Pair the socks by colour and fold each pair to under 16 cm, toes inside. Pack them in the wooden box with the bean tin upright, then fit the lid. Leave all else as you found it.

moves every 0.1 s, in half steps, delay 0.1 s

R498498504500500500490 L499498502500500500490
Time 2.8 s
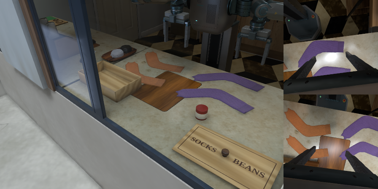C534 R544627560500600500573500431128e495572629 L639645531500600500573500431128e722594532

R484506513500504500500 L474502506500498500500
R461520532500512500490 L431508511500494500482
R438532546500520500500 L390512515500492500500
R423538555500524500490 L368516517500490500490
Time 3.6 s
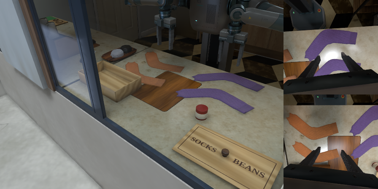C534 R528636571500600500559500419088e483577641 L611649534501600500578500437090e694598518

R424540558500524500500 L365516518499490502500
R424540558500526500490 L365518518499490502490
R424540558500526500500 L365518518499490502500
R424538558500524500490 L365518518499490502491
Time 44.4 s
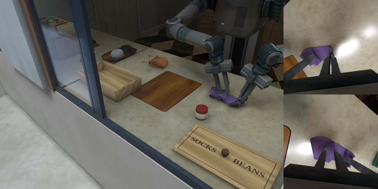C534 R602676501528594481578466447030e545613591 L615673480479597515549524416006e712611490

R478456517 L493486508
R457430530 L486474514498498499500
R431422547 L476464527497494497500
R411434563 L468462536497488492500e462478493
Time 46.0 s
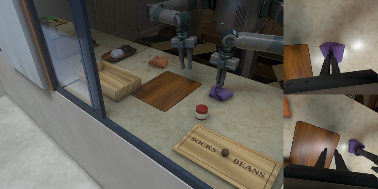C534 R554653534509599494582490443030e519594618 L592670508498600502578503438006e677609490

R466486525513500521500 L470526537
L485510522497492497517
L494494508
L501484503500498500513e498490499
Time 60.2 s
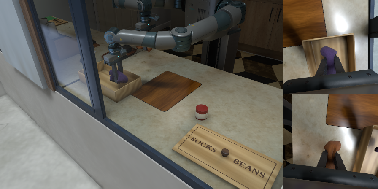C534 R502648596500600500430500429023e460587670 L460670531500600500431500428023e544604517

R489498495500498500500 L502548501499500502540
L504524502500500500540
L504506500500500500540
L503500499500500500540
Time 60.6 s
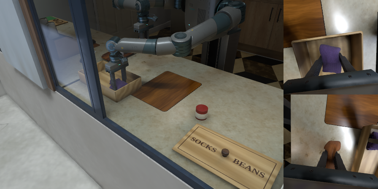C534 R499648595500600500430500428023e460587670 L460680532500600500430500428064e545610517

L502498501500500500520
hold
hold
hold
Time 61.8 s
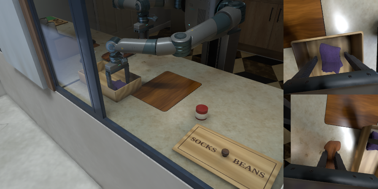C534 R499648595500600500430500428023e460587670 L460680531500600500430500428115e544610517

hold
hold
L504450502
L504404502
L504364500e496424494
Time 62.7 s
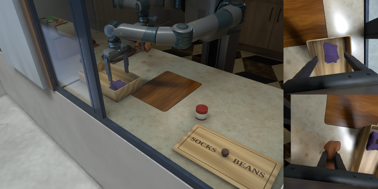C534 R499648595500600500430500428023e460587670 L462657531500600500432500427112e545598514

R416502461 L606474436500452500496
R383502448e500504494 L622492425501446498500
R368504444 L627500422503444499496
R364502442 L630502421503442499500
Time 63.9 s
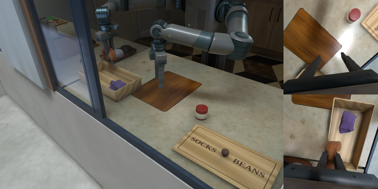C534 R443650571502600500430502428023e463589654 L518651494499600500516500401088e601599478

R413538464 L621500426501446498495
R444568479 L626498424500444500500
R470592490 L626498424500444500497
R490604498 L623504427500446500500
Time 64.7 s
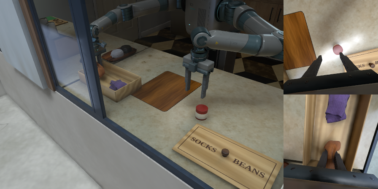C534 R426673564500600500430500428023e469600637 L558654469500600500569501427076e642599474

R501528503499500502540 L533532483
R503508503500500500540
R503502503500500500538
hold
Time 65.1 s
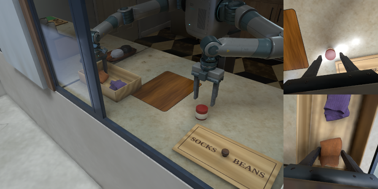C534 R426680564500600500430500428104e470604637 L565660464500600500572500431076e649601476

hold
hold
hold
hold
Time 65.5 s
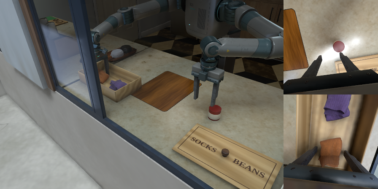C534 R426680564500600500430500428115e470605637 L565661464500600500572500431076e649601476

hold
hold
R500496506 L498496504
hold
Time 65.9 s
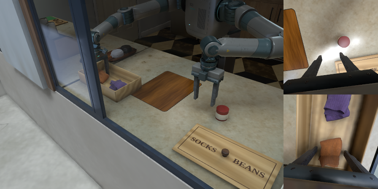C534 R426680564500600500430500428115e470605637 L565660464500600500572500431076e649601476

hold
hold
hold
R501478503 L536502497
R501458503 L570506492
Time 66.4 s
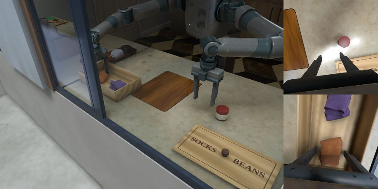C534 R426680564500600500430500428115e470604637 L565660464500600500572500430076e650601476

R501442503 L600508487
R503436503 L605510487
R502434505 L589522489
R500432504 L564534492
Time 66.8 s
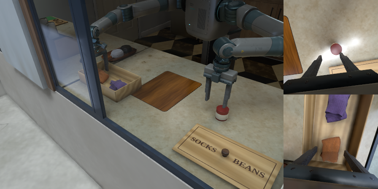C534 R426670564500600500430500428115e469599638 L582663461500600499572500431076e665598480

R500430504 L536550495
R501426503 L518560499
R501424503 L506568500
R501426503 L501564503
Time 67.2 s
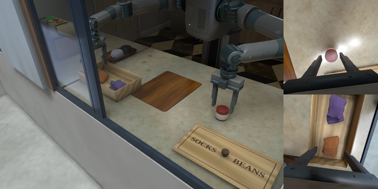C534 R426660564500600500430500428115e469594639 L586671460500600500572500430076e669598481

R501448503 L501546503
hold
hold
L498498504500500500460
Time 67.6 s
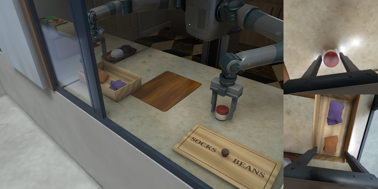C534 R426652564500600500430500428115e469589638 L586678460500600500572500431076e668600481

L500498504500500500460
L501498503500500500460
L501498503500500500490
R505496509 L501494503500500500490
R522494531 L501484503500500500490
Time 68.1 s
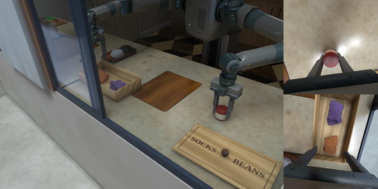C534 R426652564500600500430500428115e469589638 L586679460500600500572500431054e668600481

R542492556 L499472502
R562490581 L499460502
R576486598 L501450503
R586486607499500497500 L501446503
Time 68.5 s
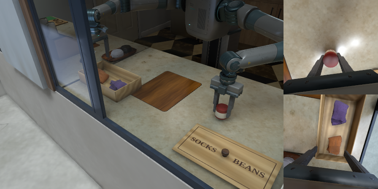C534 R431651571499600500430500428115e465589650 L586675460500600500572500430054e669600481

R590484613 L502444501
R592486613 L501446503
R591486615 L499446502
R591486615 L501444503
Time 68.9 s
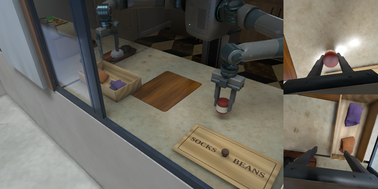C534 R445649588499600500430499428115e460589672 L586667460500600500572500430054e669598481

R591484615 L501444503
R591484615 L501444503
R591486615e510494603 L501444503
R593486616e515492601 L499444502e490490494
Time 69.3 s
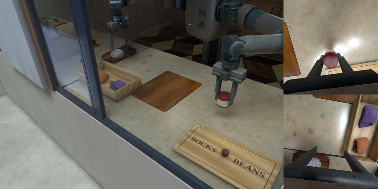C534 R460646606499600499430499428115e460589691 L586658460500600500572500431054e669597481

R591486615e517492600 L499444502
R581488602e518492587 L499450502
R554492570e513496553 L501468503
hold
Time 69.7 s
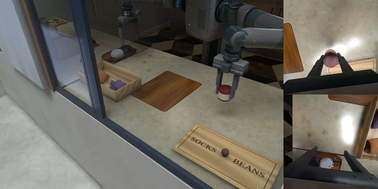C534 R476644626499600499430499428115e463587711 L586649460500600500572500431054e668595481

hold
hold
hold
L462496530
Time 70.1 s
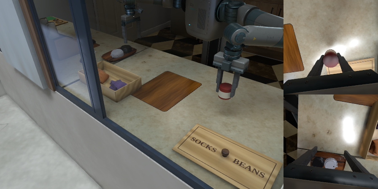C534 R478644628500600500430500428115e463587712 L586648460500600500572500431054e668595481

L424498560
L390500583
L379500589
L379500589
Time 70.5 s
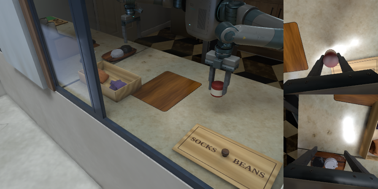C534 R478644629500600500430500428115e463587712 L574648469500600500572499430054e655597477

R503498503 L381500590e377506478
L381500590e372508484
L381500590e370506490
L381500590
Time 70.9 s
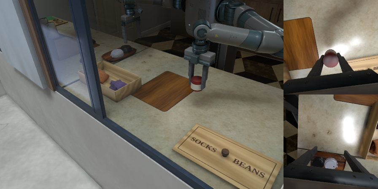C534 R478644629500600500430500428115e463587712 L557649482500600500572499431054e639598474

L381502590
L379500589
L379500589
L380500587
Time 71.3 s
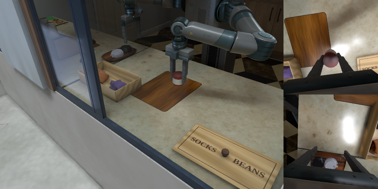C534 R478644629500600500430500428115e463587712 L534649498501600500572499431054e611600475

L382500588e365502535
L382500588e363500543
L381500590e367494549
L381502590
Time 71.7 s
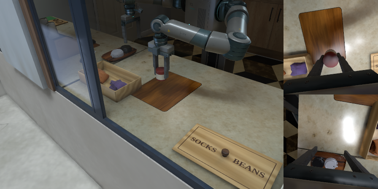C534 R478644629500600500430500428115e463587712 L514650513501600500572499431054e588600482

L381500590
L382500588
L382500588
L382502588
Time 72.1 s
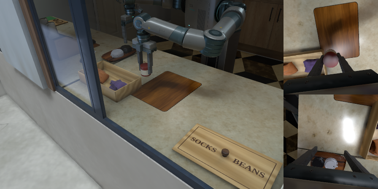C534 R478644629500600500430500428115e463587712 L494650528501600500572499431054e567599494

L382502588
L382502588
L383500586e396484611
L381500585
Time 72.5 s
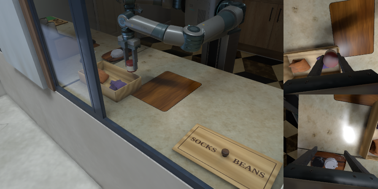C534 R478644629500600500430500428115e463587712 L477651541501600500572499431054e553598506

L386504583
L401520572
L425542556
L455572531
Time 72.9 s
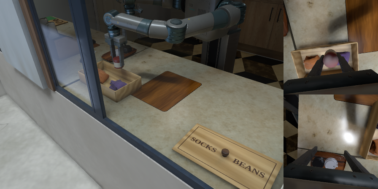C534 R478644629500600500430500428115e463587712 L456653556501600500572499431054e535596531

L480594511
L496600498e500556511
L503592499e501548507
L503574499
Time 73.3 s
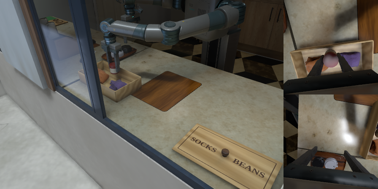C534 R478644629500600500430500428115e463587711 L451667559500600500572500431054e533605534

L504558500
L504534500
L504516500500500500520
L503502499
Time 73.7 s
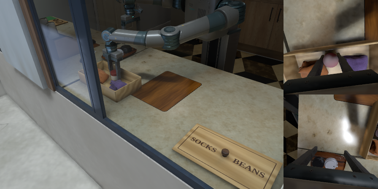C534 R478644629500600500430500428115e463587712 L452677559500600500572500430054e534609535

hold
hold
hold
hold
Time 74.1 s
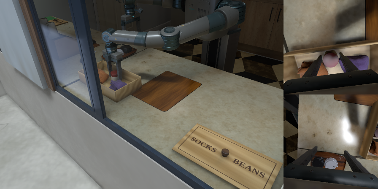C534 R478644629500600500430500428115e463587712 L451677559500600500572500431074e533609535

hold
hold
L505498498
L508498497
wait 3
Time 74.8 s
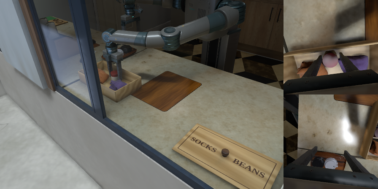C534 R478644629500600500430500428115e463587712 L452677559500600500572500431074e534609534

hold
L503450499
L503404499
L504368495
L513368490
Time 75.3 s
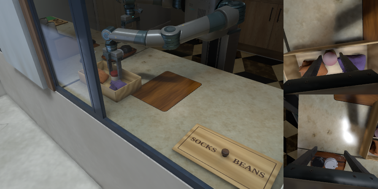C534 R478644629500600500430500428115e463587712 L452671559500600500572500431074e534606534

L528392468e516442467
L547422444500498500500
L566458417
L582482400
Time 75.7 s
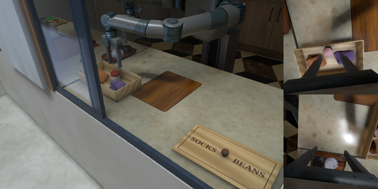C534 R478644629500600500430500428115e463587712 L456652553500600499572500431074e538595524

L590496390
L595502385e586510397
L595502385
L593502385
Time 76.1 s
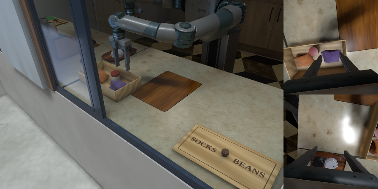C534 R478644629500600500430500428115e463587712 L468651537500600500572500431074e549597510

L593500385
L593502385501498498497
L593502383500498500497e597508432
L593502385e599502437
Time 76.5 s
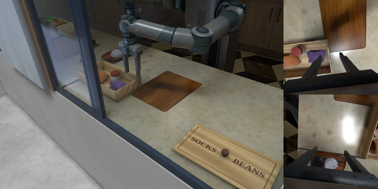C534 R478644629500600500430500428115e464587712 L483651518500600500573500431071e565598496

L593502385
L594504387
L592504386
L593502385
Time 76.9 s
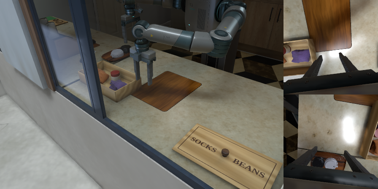C534 R478644629500600500430500428115e463587712 L500652496499600500573500432071e586599483

L593502385
L593502385e583494471
L592502386501498498500
L592502386
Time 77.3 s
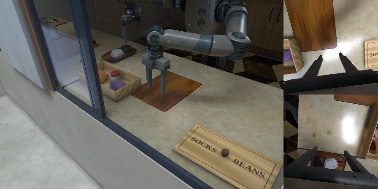C534 R478644629500600500430500428115e463587712 L515653476499600500573500432071e601599478

L590500386
L591500384
L592502386
L592502386e557492493
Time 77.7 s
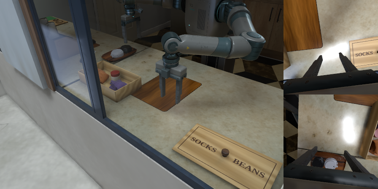C534 R478644629500600500430500428115e463587712 L528653459500600501573501432071e610599475

L592502386
L592500386
L592502386
L592502386498498499500
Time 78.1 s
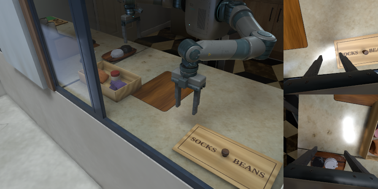C534 R478644629500600500430500428115e463587712 L544654438500600501574501432071e621598474

L590502386
L589502387
L589506389
L584512396
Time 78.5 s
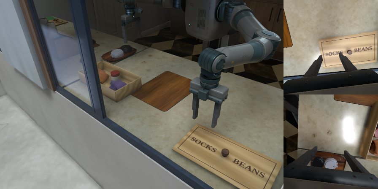C534 R478644629500600500430500428115e463587712 L559655418500600501574501433071e622597474

L575530407
L562546424
L542540450
L521524476
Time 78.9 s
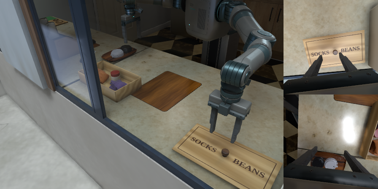C534 R478644629500600500430500428115e463587712 L571661403500600501574501433071e615598475

hold
hold
hold
hold
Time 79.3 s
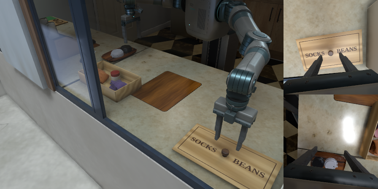C534 R478644629500600500430500428115e463587712 L573663401500600501574500433071e614598475

hold
L500496504
L498496506
L497496507
hold
